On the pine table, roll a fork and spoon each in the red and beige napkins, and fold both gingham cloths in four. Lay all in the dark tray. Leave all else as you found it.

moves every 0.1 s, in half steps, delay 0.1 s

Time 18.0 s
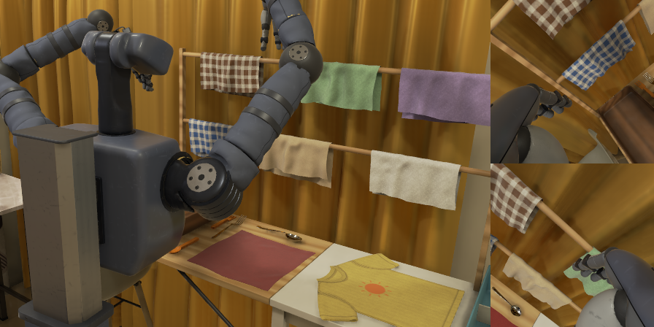C517 R520518588500600500546500589096t515488623i521606624m504606625r487607622l472604602e532523512 L417557624500600500435500424096t515512623i521394624m504394625r487393622l472396602e336545580

R489508478e510496478 L498574499500512500500
R490506480e508496479 L498572501500512500500
R490506482 L500570500500512500500
R490508482 L502570499500512500500
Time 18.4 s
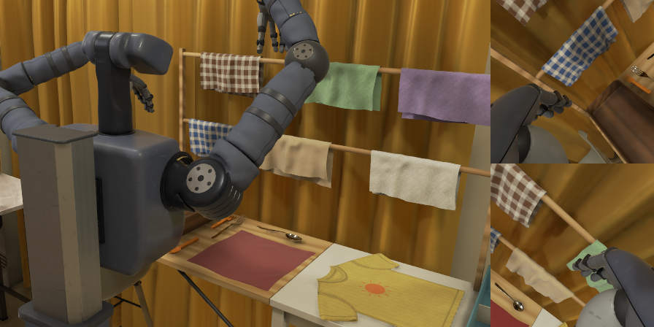C517 R518519583501600500547500588096t515488623i521606624m504606625r487607622l472604602e534522506 L417574624500600500428500431096t515512623i521394624m504394625r487393622l472396602e330555581

R490510480 L502574499499514498500
R490510480e508496479 L502580501499516498500
R488510481e505492474 L504582501500516500500
R488512481e506496477 L504584501500516500500
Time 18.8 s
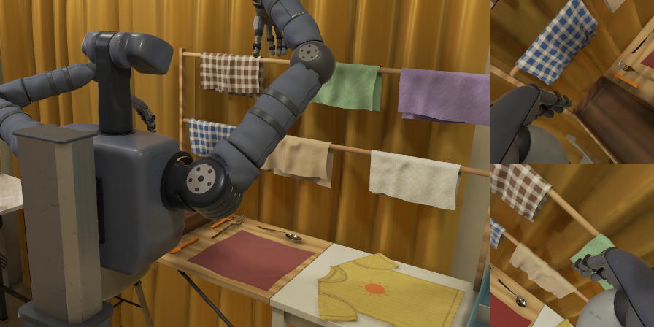C517 R515521579500600500547500588096t515488623i521606624m504606625r487607622l472604602e536522503 L418591624500600500420500439096t515512623i521394624m504394625r487393622l472396602e327563581

R490514480500502500500e507500483 L504584501500516500500
R492514481 L506582500500516500500
R492512481 L506578500500516500500
R490512482 L504576501500516500500
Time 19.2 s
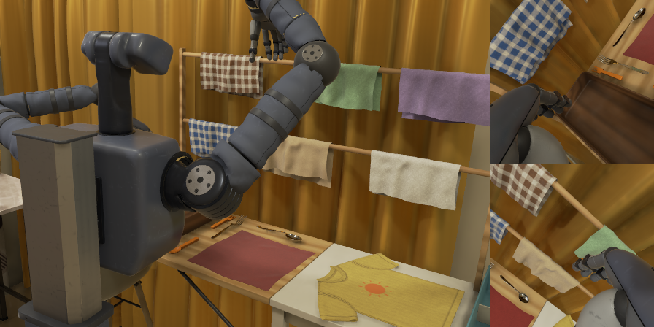C517 R513525575501600500548499588096t515488623i521606624m504606625r487607622l472604602e538522498 L419610624500600500413500450096t515512623i521394624m504394625r487393622l472396602e325570581

R491510484 L504570501500514500500
R492508486 L504562501500512500500e504504505
R493508490 L504552501502512499500
R495508491 L504542501501510498500
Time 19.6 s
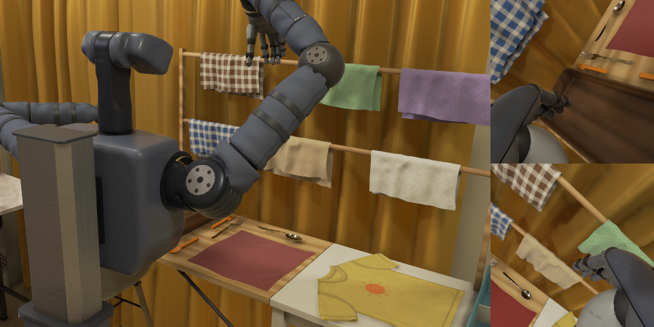C517 R511527571501600500548499588096t515488623i521606624m504606625r487607622l472604602e540523496 L420624624500600500409500460096t515512623i521394624m504394625r487393622l472396602e325573582

R498506492 L502530499499506498500
R498502494498502501500 L502518499500504500500e501512504
hold
R498500501500500500500 L500502500
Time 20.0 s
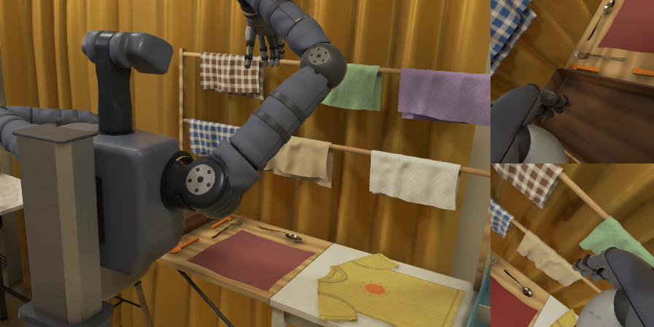C517 R511528570500600500548500588096t515488623i521606624m504606625r487607622l472604602e541523495 L421630624500600500407500464096t515512623i521394624m504394625r487393622l472396602e326574583

hold
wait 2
R500500500501500502500
R497502505503500503500
R495506512504500507500
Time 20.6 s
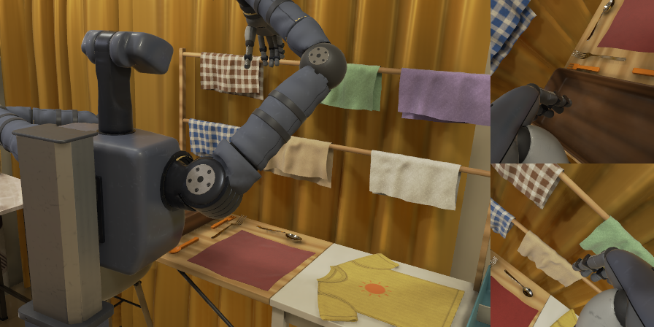C517 R510528570500600500548500588096t515488623i521606624m504606625r487607622l472604602e541523495 L421630624500600500407500464096t515512623i521394624m504394625r487393622l472396602e326575583

R491510517505500511500
R486512523507500515500e505508503
R483514528510500520500e507510502
R479516534511500524500e512514505
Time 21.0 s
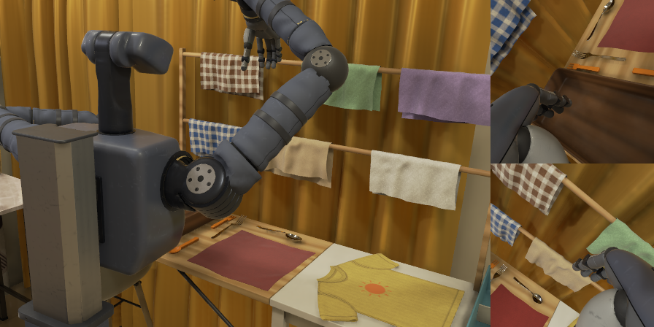C517 R508530574492600504548500588096t515488623i521606624m504606625r487607622l472604602e542525496 L421630624500600500407500464096t515512623i521394624m504394625r487393622l472396602e326575583

R476518537513500528500e515518508
R472518538514502533500e517520507
R468516539513504538500e519524509
R465516542513504544500e520526511
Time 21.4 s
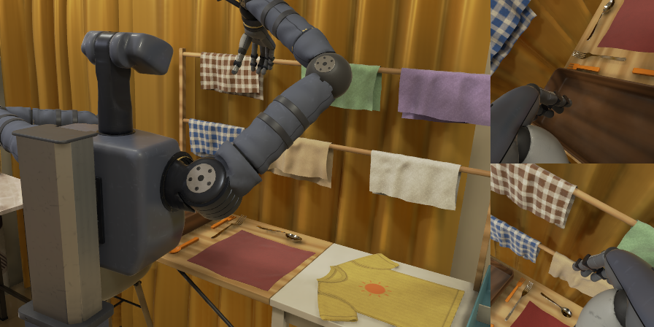C517 R501533582471595514548502588096t515488623i521606624m504606625r487607622l472604602e545528497 L421630624500600500407500464096t515512623i521394624m504394625r487393622l472396602e326575583

R462514541513504548500e521528508
R459512537512504553500e521530508
R454506533510504560500e521532508 L500500500
R445500525505504565500e521530506
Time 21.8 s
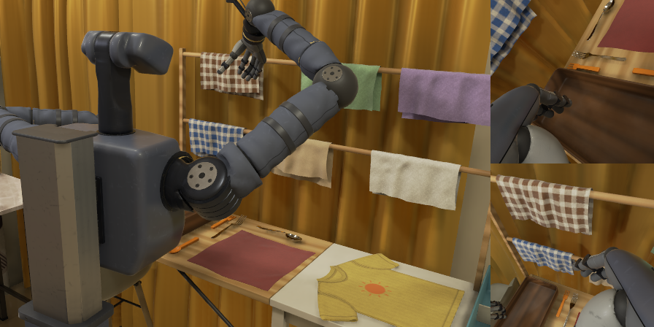C517 R492536592440577523549512587096t515488623i521606624m504606625r487607622l472604602e549534500 L421630624500600500407500464096t515512623i521394624m504394625r487393622l472396602e326575583

R439492514501502571500e518528503
R435484505496500576500e517528501
R439478498491502582500e517528501
R448474493486502586500e519530501
